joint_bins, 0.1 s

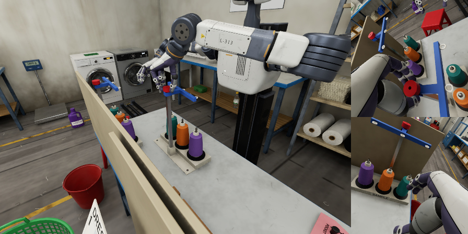R joints 42 92 -38 140 -126 57 -105, 459 -301 239, 25 21 -94, 96 -18 21, 73, tips 15 3 124, 24 91 126, 6 91 125, -10 40 66, -22 39 59. L joints 103 33 -85 92 110 -65 -14, 545 30 314, 0 0 -100, -29 96 0, 23, tips 16 -28 124, 24 -66 125, 6 -65 124, -10 -43 56, -22 -42 51. Torso joints 657. Camera 857 556 535, -48 -73 -49, -82 57 -4

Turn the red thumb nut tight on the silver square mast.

128 127 128 128 128 129 128 195 128 128 128 128 128 128 128 128 128 128 128 128 128 128 128 122 117 136 108 140 104 86 22 128 128 128 128 128 128 128 128 128 128 128 128 128 128 128 128
